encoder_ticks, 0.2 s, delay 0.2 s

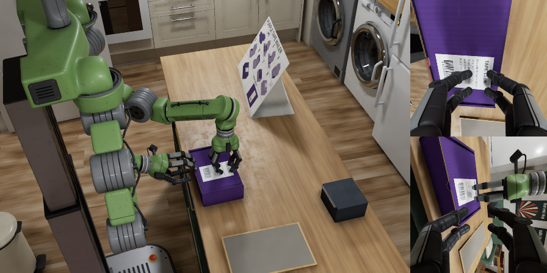R joints -84 -61 23 131 -29 -108 128, 315 -110 1022, 90 -7 -44, 43 -13 89, 35, tips 18 -26 147, 18 25 147, -18 25 147, -18 -25 146. L joints -37 4 58 41 52 -132 -100, 452 -87 963, -6 -6 -100, 99 -10 -5, 25, tips 19 22 148, 18 -19 147, -18 -19 147, -18 19 147. Torso joints 801. Base. Camera 59 -1167 2112, 22 72 -66, 94 -33 -5
1095,1358,2304,3536,1715,819,3504,35,18,-26,147,18,25,147,-18,25,147,-18,-25,146,1626,2093,2712,2516,2642,547,915,25,19,22,148,18,-19,147,-18,-19,147,-18,19,147,801,0,0,2048

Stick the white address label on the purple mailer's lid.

1029,1275,2291,3606,1749,746,3594,49,18,-32,147,18,32,147,-18,33,147,-18,-33,147,1611,2111,2686,2504,2603,552,919,24,18,20,147,18,-20,147,-18,-19,147,-18,19,146,802,0,0,2048
